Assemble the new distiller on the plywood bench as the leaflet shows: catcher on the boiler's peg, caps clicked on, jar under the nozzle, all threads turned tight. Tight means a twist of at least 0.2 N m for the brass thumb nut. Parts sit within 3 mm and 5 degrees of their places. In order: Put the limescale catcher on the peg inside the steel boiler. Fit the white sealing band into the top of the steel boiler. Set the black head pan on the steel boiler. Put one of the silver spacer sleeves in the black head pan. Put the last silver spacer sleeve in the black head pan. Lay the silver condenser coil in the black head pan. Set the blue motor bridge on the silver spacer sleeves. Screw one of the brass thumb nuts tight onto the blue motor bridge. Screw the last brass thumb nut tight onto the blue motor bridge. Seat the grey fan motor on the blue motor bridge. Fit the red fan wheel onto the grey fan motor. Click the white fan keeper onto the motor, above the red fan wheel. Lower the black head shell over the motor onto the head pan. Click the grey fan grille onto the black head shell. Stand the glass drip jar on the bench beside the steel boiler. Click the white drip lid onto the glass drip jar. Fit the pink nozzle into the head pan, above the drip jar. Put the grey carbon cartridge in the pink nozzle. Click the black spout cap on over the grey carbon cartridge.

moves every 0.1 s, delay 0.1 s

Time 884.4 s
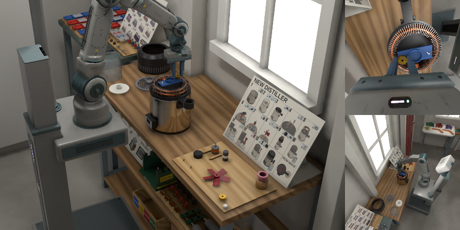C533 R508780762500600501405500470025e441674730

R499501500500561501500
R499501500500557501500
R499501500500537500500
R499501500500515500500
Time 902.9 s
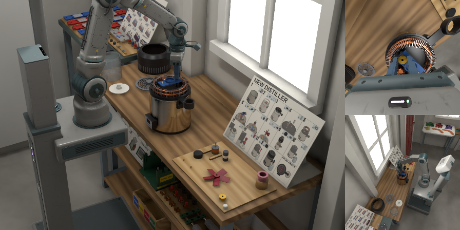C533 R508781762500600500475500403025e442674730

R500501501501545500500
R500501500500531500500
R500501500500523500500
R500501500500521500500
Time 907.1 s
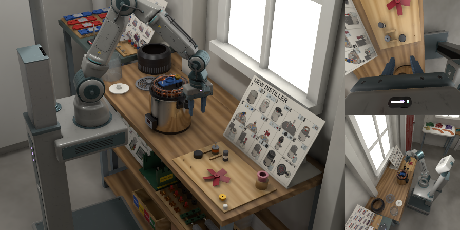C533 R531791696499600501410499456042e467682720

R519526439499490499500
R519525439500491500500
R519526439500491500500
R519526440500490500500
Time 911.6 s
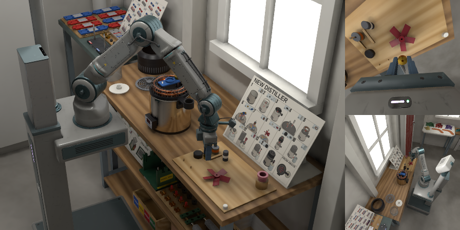C533 R537809662501600499526499403025e476691694

R481479541501464501500
R481479541500464501500
R481479541500464501500
R482479541500464501500
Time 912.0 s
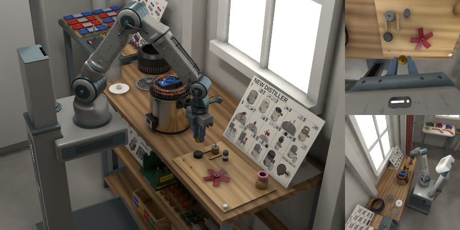C533 R529800679500600499570499429025e464682700

R482480541501464501500
R481480541501464501500
R481479541501464500500
R481479541500464500500
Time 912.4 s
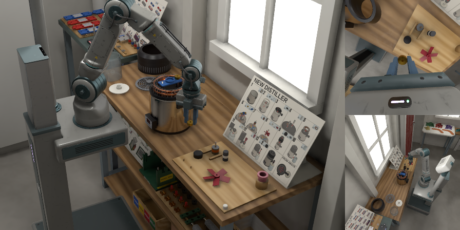C533 R522793694500600500594500467025e455677704

R481479541500464501500
R482479541500464501500
R482480541501464501500
R481480541501464500500
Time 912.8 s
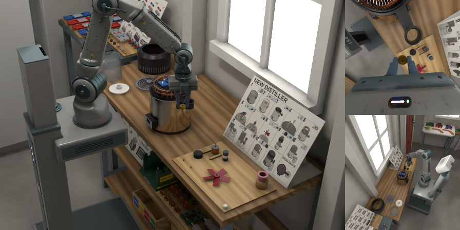C533 R514784710500600499598500518025e443673711

R481480541500464500500
R482480541500464500500
R482481541500464501500
R482481541501464501500
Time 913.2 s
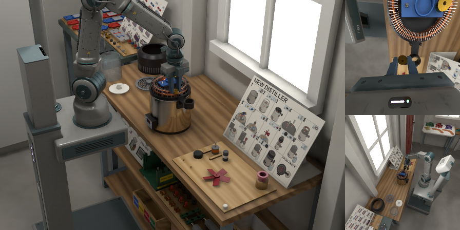C533 R506776727501600499577500564025e431671716

R482480541501463501500
R482481540500464501500
R483487536500467500500
R485495532500472500500
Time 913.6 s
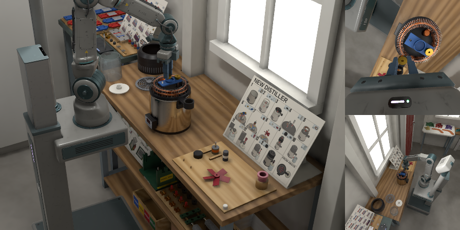C533 R498768744500600500534500594025e422670719

R490507521501482500500
R496516511501491501500
R499514503
R500506501500499500500
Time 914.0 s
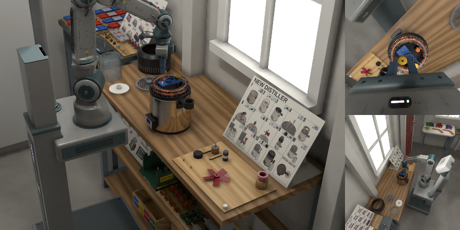C533 R493770753500600500506500600025e422670720

R500500500
hold
hold
hold
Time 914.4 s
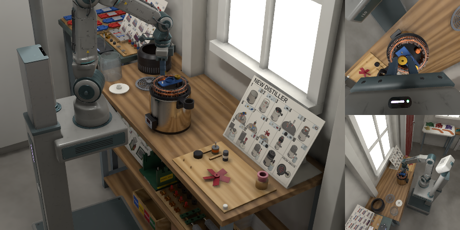C533 R493771753500600500506500600025e423670720

hold
R498507499
R496514498
R496517498
R498514499
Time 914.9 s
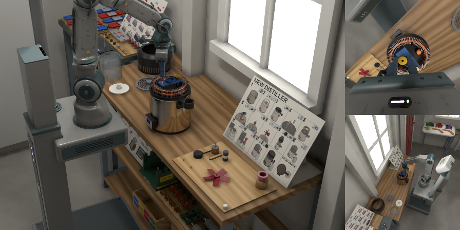C533 R492775753500600500506500600025e425670720

R500508500
hold
R500500501
hold
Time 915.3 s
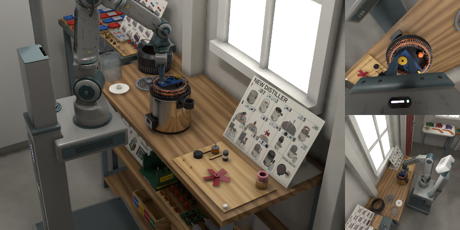C533 R492778753500600500506500600025e426670720

hold
R500502499
R500505499
R500506500
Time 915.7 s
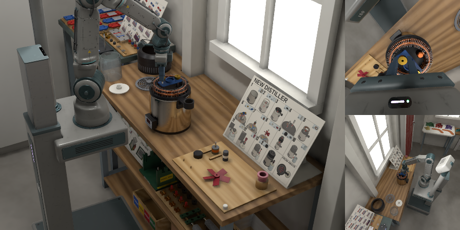C533 R492778753500600500506500600025e427670719

R500506500
R500506500
hold
R500500500
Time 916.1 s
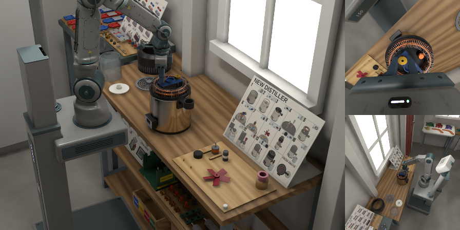C533 R492780753500600500506500600025e428670720

hold
hold
hold
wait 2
R500500500500502500500
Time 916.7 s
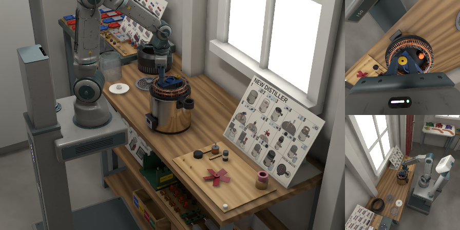C533 R492780753500600500506500600025e428670720

R500501500500507500500
R500501500500526500500
R500502500500547500500
R501502501500559500500
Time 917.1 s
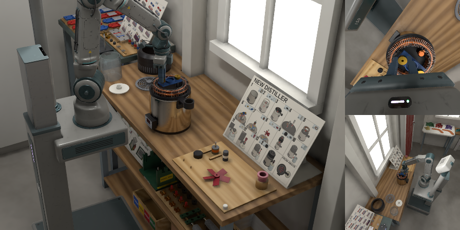C533 R492780753500600500539500592025e428670720

R501502500500562500500
R501502500500562500500
R501502500500562500500
R501502500500562499500
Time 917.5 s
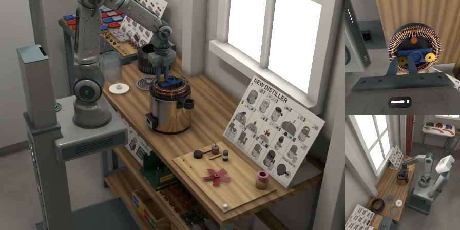C533 R492780753499600500595501530025e428670719

R501502500500562499500
R501502500500562500500
R501502500500562500500
R501502499500562500500
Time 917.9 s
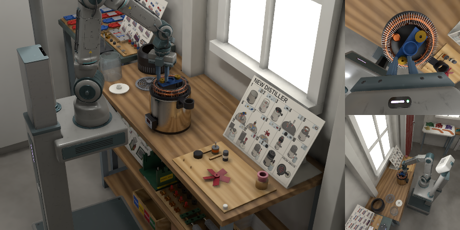C533 R492780753500600500585500447025e429670720

R501502499500562500500
R501502499500562500500
R500502499500562500500
R500502499500562499500
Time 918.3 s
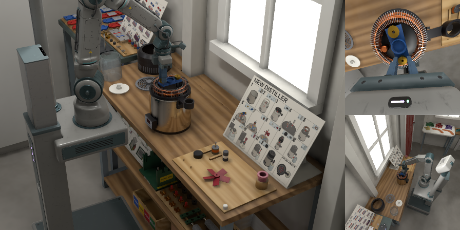C533 R493780753499600500514501401025e429671719

R500502499500562499500
R500502499500562500500
R500502499500562500500
R500502500500562500500
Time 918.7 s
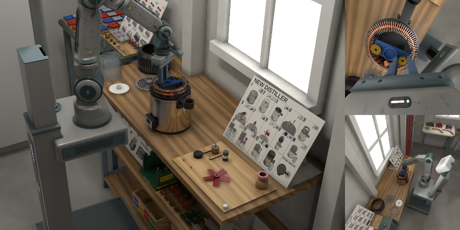C533 R493780752500600500433500425025e428670719

R500502500500562500500
R499502500500562500500
R499502500500562500500
R500502500500562500500
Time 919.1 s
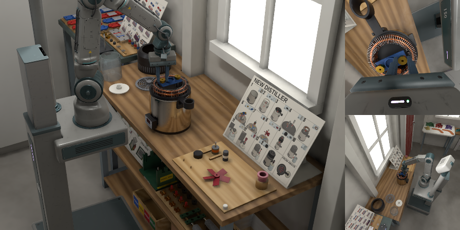C533 R492780752500600500400500492025e428670719

R500501501500558500500
R500501501500538500500
R500501500500516500500
hold
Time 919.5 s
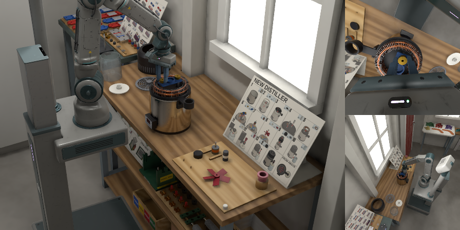C533 R492780752499600500416499554025e428670719

hold
R500501500500498500513
R500500500500493500500
R500499500500474500500
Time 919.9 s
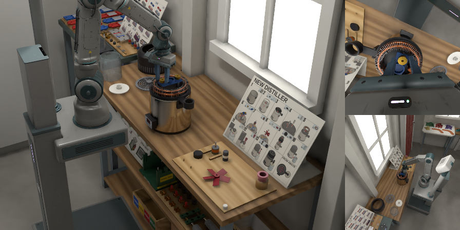C533 R492780752499600501415499553038e428670719

R500497500500453500500
R501497500500441500500
R501497500500439500500
R500499500500439500500
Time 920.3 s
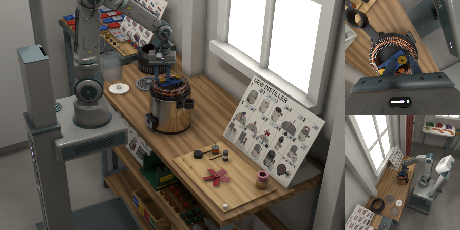C533 R492779752500600500400500491038e428670719

R500499500500439500500
R500500500500438500500
R501500500500438500500
R500500500500439501500
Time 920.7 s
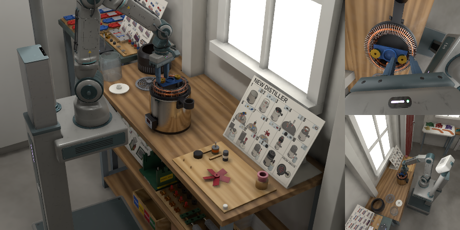C533 R492779752500600500443500418038e427670719

R500500500500439501500
R500500501500439500500
R500500500500439500500
R500500500500439500500
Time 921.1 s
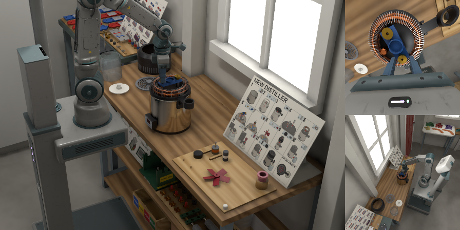C533 R492779753500600500525500403038e427670719

R500500500500439500500
R500500500500438500500
R500500500500438500500
R501500500500439500500
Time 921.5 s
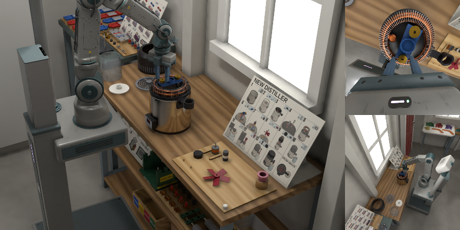C533 R492779753500600500590500457038e427670719

R501500500500439500500
R500500500500439500500
R500500500500439500500
R500501500500439500500
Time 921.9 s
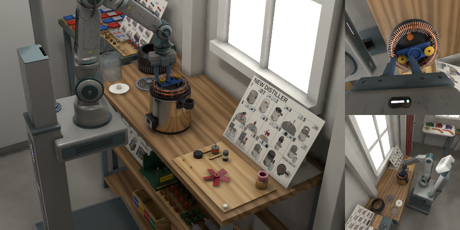C533 R492779753500600500591500541038e428670719

R500502500500439500500
R500502500500438500500
R500502500500442500500
R500502500500463500500
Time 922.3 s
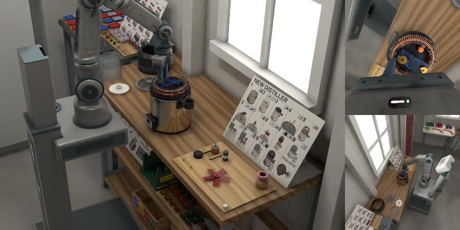C533 R492780753500600500518500598038e428670719

R500501500500485500500
hold
hold
hold
R500500500500502500474
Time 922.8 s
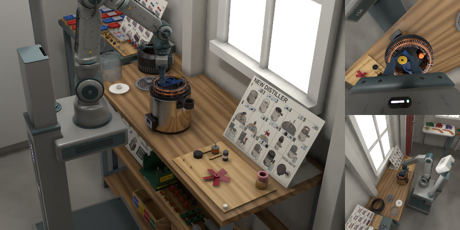C533 R492780753500600500505500600038e428670720

R500501500500507500500
R500501500500527500500
R500502500500548500500
R500502500500559500500
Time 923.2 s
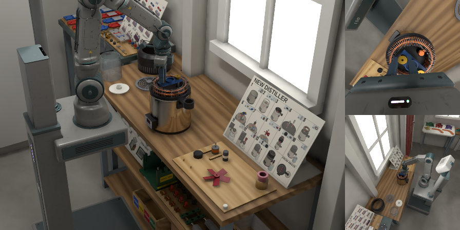C533 R492780753500600500529500596025e428670720

R500502500500562500500
R500502500500562500500
R500502500500562500500
R500502500500562500500
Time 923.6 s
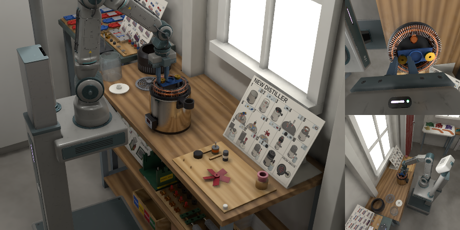C533 R492780753499600500592500540025e428670719

R500502500500562500500
R500502501500562500500
R500502501499562500500
R500502501499562500500
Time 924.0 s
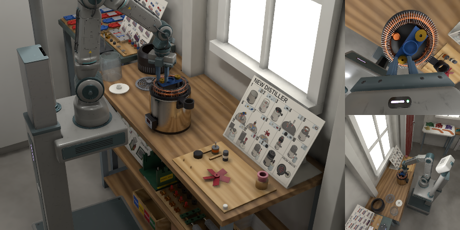C533 R492780753499600500590501456025e428670719

R500502501500562500500
R500502501500562499500
R500502501500562499500
R500502501500562499500
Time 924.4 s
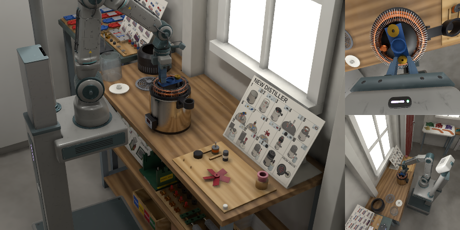C533 R492780753500600500514500401025e428670720

R501502501500562500500
R501502501500562500500
R501502501500562500500
R501502502500562500500
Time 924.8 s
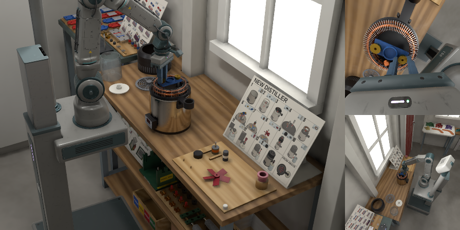C533 R492780753499600500442500419025e429670720

R501502502500562499500
R501502501500562499500
R501502501500562500500
R501502501500562500500
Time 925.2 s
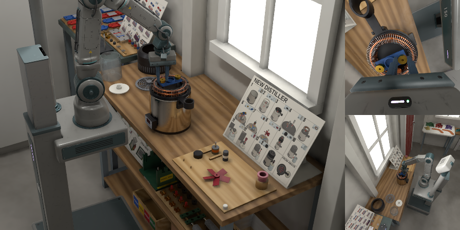C533 R492780753499600500400499503025e429671720

R501502501500558499500
R501501501500537499500
R501501501500515500500
hold
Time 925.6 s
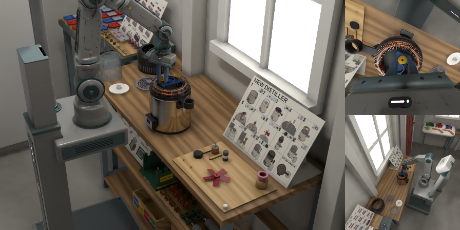C533 R492780753499600500416499554025e429671720

hold
R501501501500499499513
R501500501500493499500
R500498500500473500500
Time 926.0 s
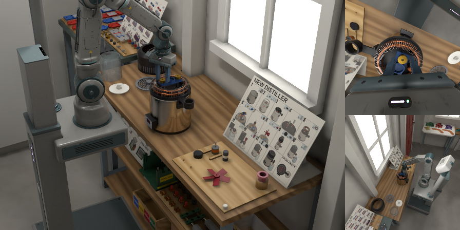C533 R493781753500600500415500553038e429671720

R500497499500453501500
R500497499500442501500
R500498500500439500500
R500499500500439500500
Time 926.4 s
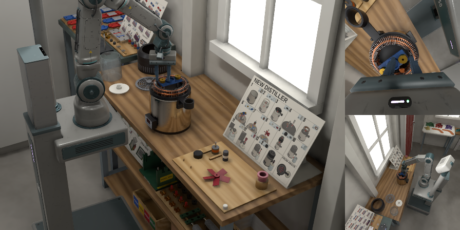C533 R493779753500600500402500480038e428670720

R500499500500439500500
R500500500500439501500
R500500500500438501500
R500500500500438500500
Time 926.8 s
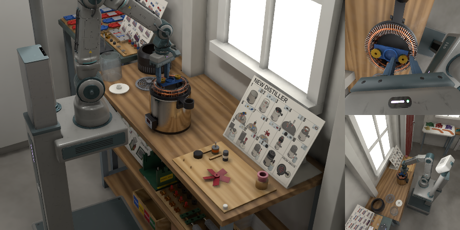C533 R492779753499600500452500412038e428670720

R500500500500439500500
R500500499500439500500
R500500499500439501500
R500500500500439501500
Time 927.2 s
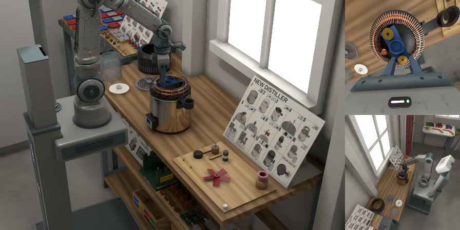C533 R493779753500600500526500403038e428670719

R500500500500439500500
R500500500500438500500
R500500500500438500500
R500500500500439500500
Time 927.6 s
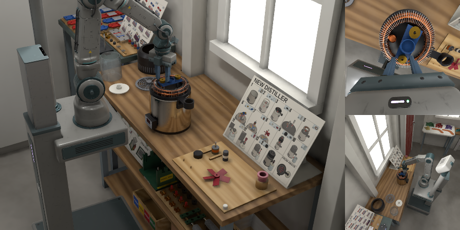C533 R493779753500600500595500467038e428670719

R500500500500439500500
R499500500500439500500
R500500500500439500500
R500501500500439500500
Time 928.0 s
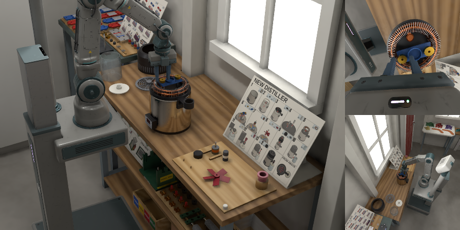C533 R492779753500600500586500551038e428670719

R500502500500439500500
R500502500500438500500
R500502499500442500500
R500501499500463500500
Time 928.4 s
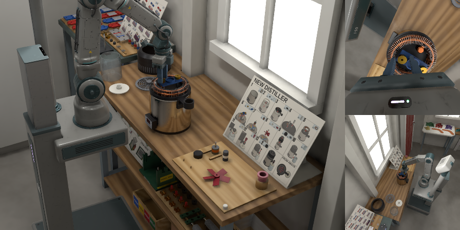C533 R492780753500600500518500598038e428670720

R500501500500485500500
R500500500
hold
hold
R500501500500502500474
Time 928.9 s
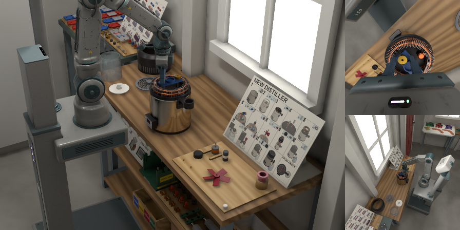C533 R492780753500600500505500600038e428670720

R500501500500508500500
R500501500500527500500
R500501500500547500500
R500501500500558500500
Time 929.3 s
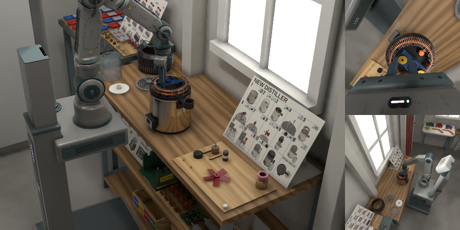C533 R493780753500600500530500595025e428670720

R500501500500561500500
R500501500500562500500
R500501501500562500500
R500502501500562500500
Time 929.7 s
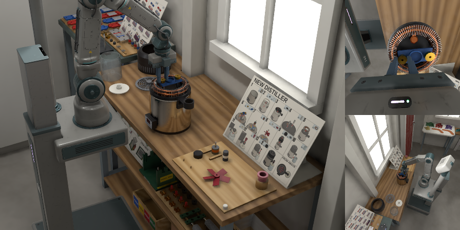C533 R492780753500600500596500529025e429670720

R500502501500561500500
R500501501500561500500
R500501501500561500500
R501501501500562500500
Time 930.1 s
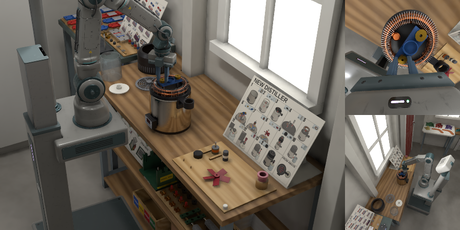C533 R492781753500600500584500446025e429671720

R501501501500562500500
R501501501500561500500
R501502501500561500500
R501502501500561499500
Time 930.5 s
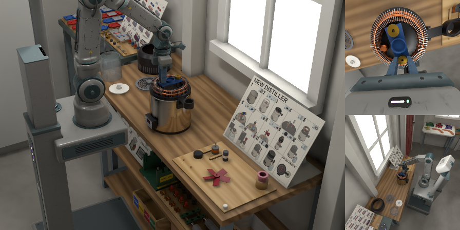C533 R492781753499600500524500403025e429671720

R501502501500562499500
R501501501500562500500
R501501501500561500500
R501501501500561500500
